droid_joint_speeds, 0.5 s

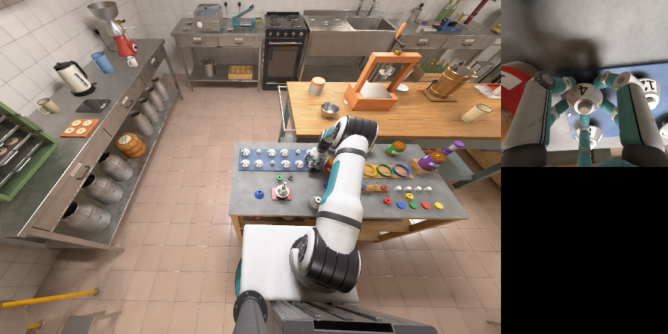R joints 19 67 73 0 39 -50, 655 -207 22, 0 0 -100, 86 52 0, 56, tips 0 -36 147, 35 -11 146, 21 30 146, -21 29 146, -34 -11 146. Torso joints 805. Base. Camera 14 188 929, 55 2 -83, 3 -100 0

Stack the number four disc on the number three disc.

[-0.03, -0.31, 0.28, 0.00, 0.03, -0.03, 0.74, 0.000, 0.002, 0.000, -0.002, 0.002, 0.000, -0.001, -0.002, 0.000, 0.002, -0.002, 0.002, 0.002, 0.002, 0.000, 0.000, 0.000, 0.000, 0.000]
